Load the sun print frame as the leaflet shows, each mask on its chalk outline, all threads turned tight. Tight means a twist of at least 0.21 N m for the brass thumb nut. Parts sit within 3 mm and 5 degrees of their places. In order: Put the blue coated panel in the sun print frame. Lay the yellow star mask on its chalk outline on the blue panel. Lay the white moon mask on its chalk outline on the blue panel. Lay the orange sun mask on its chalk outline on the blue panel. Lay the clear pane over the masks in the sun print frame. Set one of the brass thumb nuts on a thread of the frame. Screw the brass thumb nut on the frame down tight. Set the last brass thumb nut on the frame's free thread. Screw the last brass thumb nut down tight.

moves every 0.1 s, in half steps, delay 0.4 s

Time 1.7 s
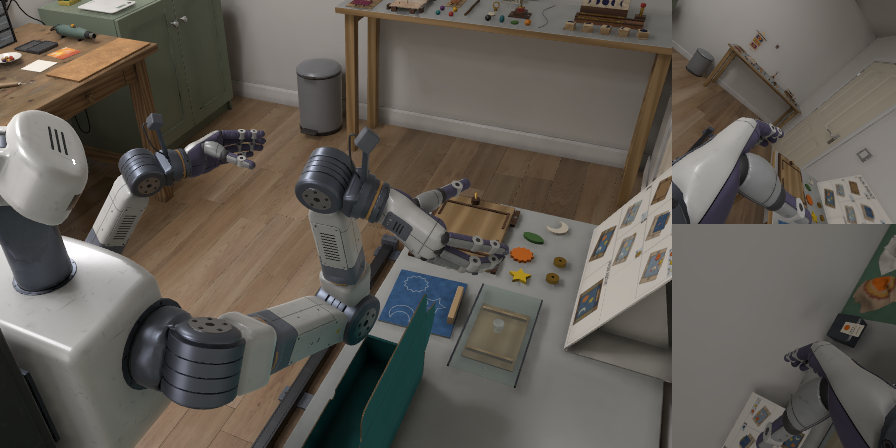C536 R548631428592514536529537412096t515488623i521606624m504606625r487607622l472604602e500697452 L457658527599511493493498400096t515512623i521394624m504394625r487393622l472396602e360721499

hold
R500496500 L500496500
R500486500e500486500 L500486500e500486500
R500472500e500472500 L500472500e498470499
R500456500e500458500 L500456500e500458500
R500446500e503446503 L498446499e505450504
R500446500e503444503 L500446500e505450504
R500450500e501448503 L500448500e503450503
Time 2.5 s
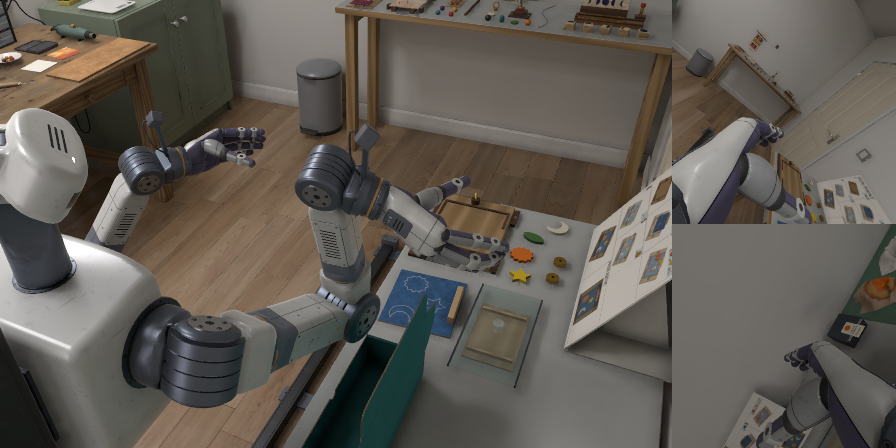C536 R548629428592514536529536412096t515488623i521606624m504606625r487607622l472604602e500696452 L457656527599511493493498400096t515512623i521394624m504394625r487393622l472396602e361720499

R500454500e500454500 L500454500e500454500
R500454500e500456500 L500454500e500454500
R500456500e500456500 L500456500e498456499
R500458500e500458500 L500458500e498456499
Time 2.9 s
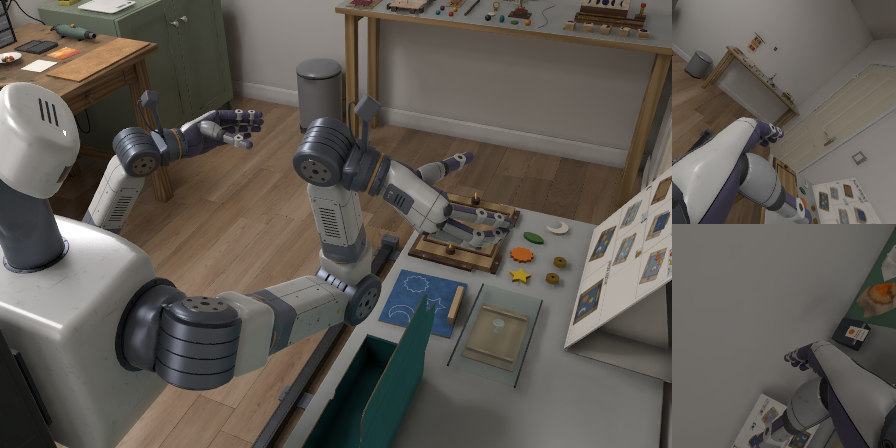C536 R548619428592514536529537412096t515488623i521606624m504606625r487607622l472604602e501685452 L457646527599511493493498400096t515512623i521394624m504394625r487393622l472396602e361711500

R500456500e500456500 L500456500e500456500
R500456500e500456500 L500456500e501456498
R500456500e500456500 L500454500e501456498
R500458500e498458499 L500458500e499458497
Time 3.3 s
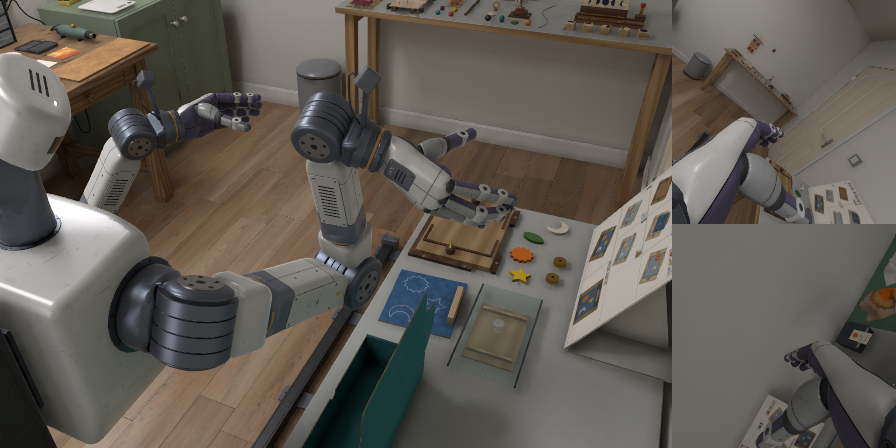C536 R548610428592514536529537412096t515488623i521606624m504606625r487607622l472604602e501676452 L457637527599511493493498400096t515512623i521394624m504394625r487393622l472396602e361701500

R500466500e497466497 L500466500e493462495
R500478500e496480494 L500478500e492472492
hold
hold
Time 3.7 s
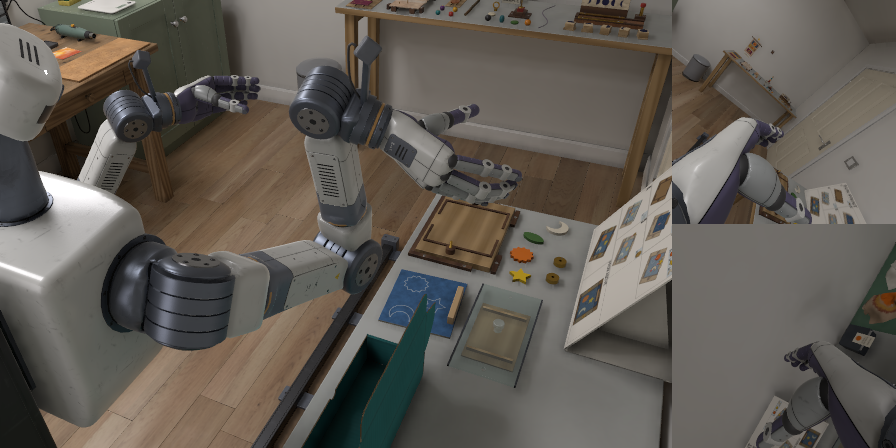C536 R548601428592514536529537412096t515488623i521606624m504606625r487607622l472604602e501667452 L457628527599511493493498400096t515512623i521394624m504394625r487393622l472396602e361692500

hold
hold
hold
hold
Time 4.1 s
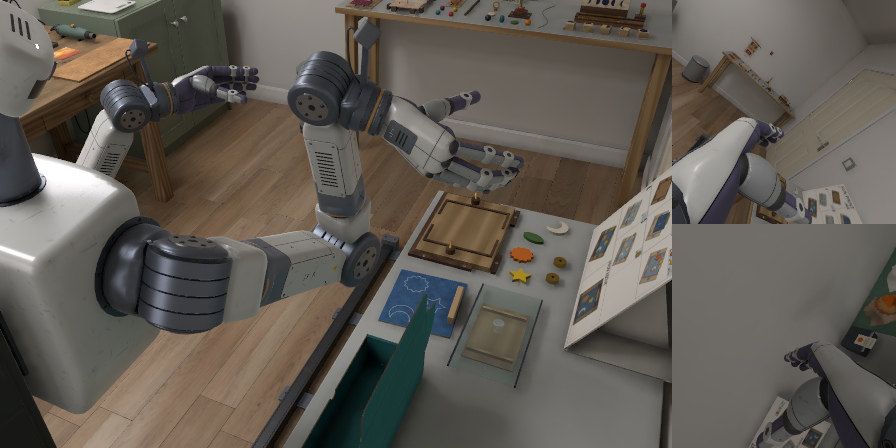C536 R548597428592514536529537412096t515488623i521606624m504606625r487607622l472604602e500663451 L457624527599511493493498400096t515512623i521394624m504394625r487393622l472396602e360687499

R500492496503500499500
R500474485506504496500
R500450468514506493500
R501430451520510489500e522424520 L500500500
R500420437522510488500e521408522
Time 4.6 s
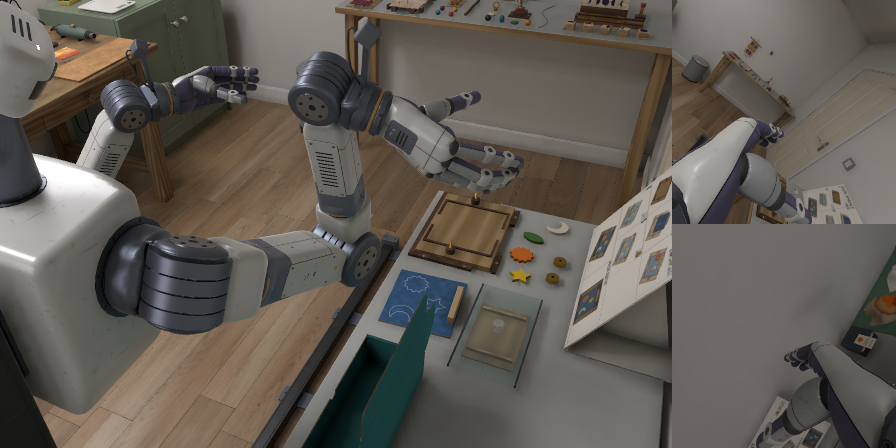C536 R548597428592514536529537412096t515488623i521606624m504606625r487607622l472604602e500663452 L457624527599511493493498400096t515512623i521394624m504394625r487393622l472396602e360687499

R496422431522512488500e519404517
R496436438520510489500e516418509
R496458453516508492500
R499478476
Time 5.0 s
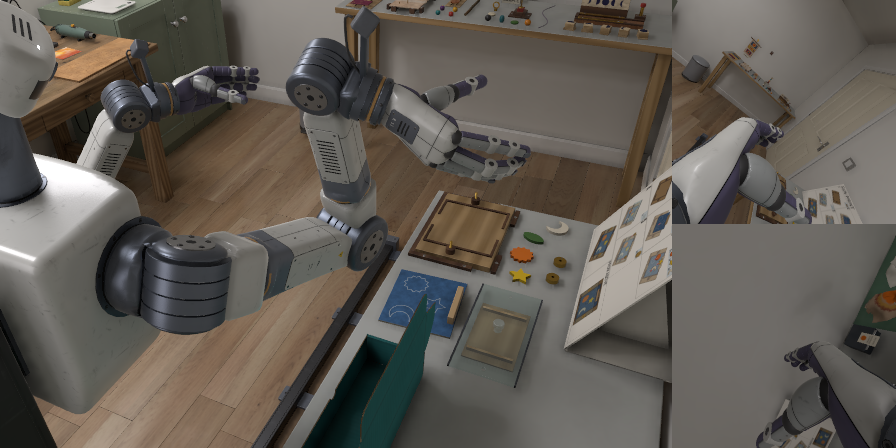C536 R548589423594507534528543414096t515488623i521606624m504606625r487607622l472604602e503654454 L457624527599511493493498400096t515512623i521394624m504394625r487393622l472396602e360687499

hold
hold
R499500502
hold
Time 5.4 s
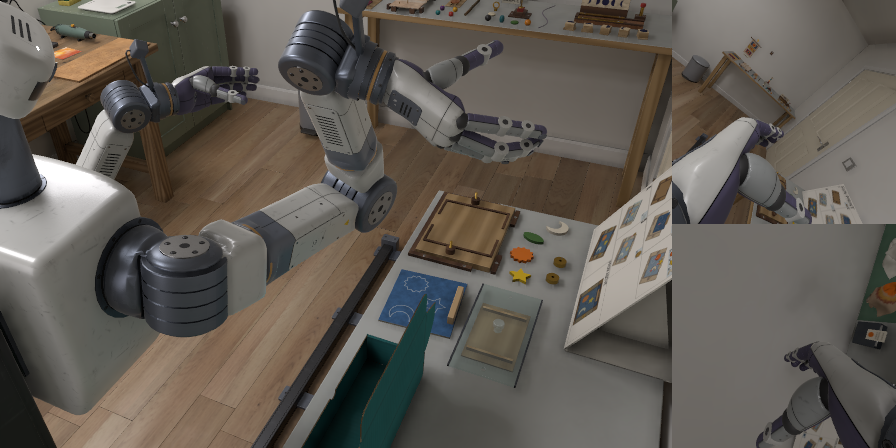C536 R547575410596496528526552419096t515488623i521606624m504606625r487607622l472604602e507637456 L457624527599511493493498400096t515512623i521394624m504394625r487393622l472396602e361687499

L500502500
L492520508501496507500
L476560522504486521500
L447612539510474539500
